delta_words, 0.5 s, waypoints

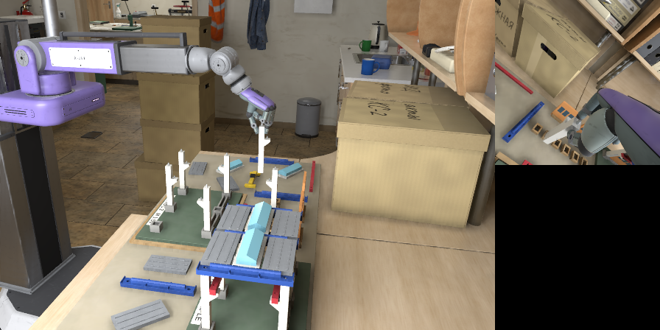R 52 394 1225, 0 100 0, 99 0 -17, 0, tips 15 33 122, 16 59 122, 7 32 70, -8 28 65, -16 31 57. Base. Camera 673, 1 38 92, 100 -2 0

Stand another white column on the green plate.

R left 191 up 3 near 85 cw 1t503516494i502484495m500500501r500500499l500499501 B500500500
